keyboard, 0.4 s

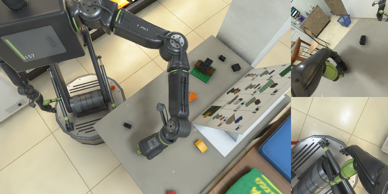R -597 1244 491, 75 63 21, -51 74 -44, 96, tips 15 -12 123, 21 106 124, 4 106 125, -13 107 122, -28 104 102. L -1 865 152, 0 100 -1, 91 0 41, 27, tips 15 -26 124, 24 -68 125, 7 -67 125, -10 -40 64, -21 -39 58. Base. Camera 1624, -1 92 40, 100 2 0

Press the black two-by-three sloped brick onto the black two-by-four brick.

L> r28 x16 thumb 0 -2 -1 index 0 3 -1 middle 0 2 -1 ring 0 0 -3 little 1 -1 -3
